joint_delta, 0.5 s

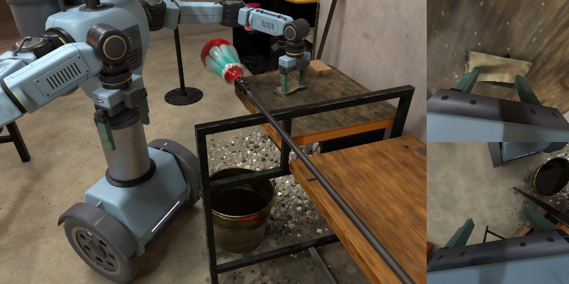R joints 89 64 -70 128 -78 106 -114, 330 -268 800, 0 0 -100, 0 100 0, 110. L joints 71 61 -74 81 80 -87 -8, 486 440 636, 1 1 -100, 46 89 1, 78. Torso joints 17. Camera 872 -758 1230, -44 70 -56, 86 50 -6

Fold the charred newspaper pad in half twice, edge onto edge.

L496501500500499504499500
